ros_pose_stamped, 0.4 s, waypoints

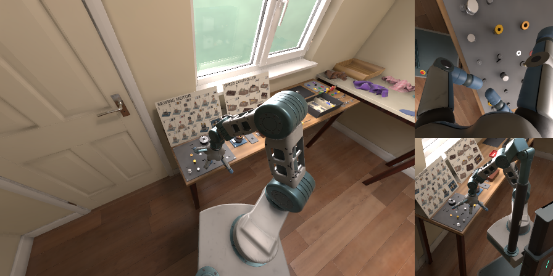R 432 130 788, 6 9 -99, 84 -55 0, 14, tips 0 -17 128, 124 0 138, 0 16 128, -124 0 138. Base. Head -1 50. Camera 17 162 1496, 64 -1 -77, -1 -100 0
pose: {position: {x: 0.4323, y: 0.1302, z: 0.7883}, orientation: {x: -0.879, y: -0.474, z: -0.046, w: 0.026}}
gripper: {position: 0.0141}
thumb: {thumb_x: 0.0000, thumb_y: -0.0167, thumb_z: 0.1275}
index: {index_x: 0.1241, index_y: 0.0000, index_z: 0.1380}
middle: {middle_x: 0.0000, middle_y: 0.0164, middle_z: 0.1279}
ring: {ring_x: -0.1241, ring_y: 0.0000, ring_z: 0.1381}
base: {forward: 0.0000, left: 0.0000, turn_left: 0.000}
head: {pan: -0.011, tilt: 0.874}

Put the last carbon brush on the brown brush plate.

pose: {position: {x: 0.4344, y: 0.1323, z: 0.7812}, orientation: {x: -0.879, y: -0.473, z: -0.052, w: 0.030}}
gripper: {position: 0.0137}
thumb: {thumb_x: 0.0000, thumb_y: -0.0168, thumb_z: 0.1275}
index: {index_x: 0.1232, index_y: 0.0000, index_z: 0.1387}
middle: {middle_x: 0.0000, middle_y: 0.0165, middle_z: 0.1278}
ring: {ring_x: -0.1239, ring_y: 0.0000, ring_z: 0.1387}
base: {forward: 0.0001, left: 0.0000, turn_left: 0.000}
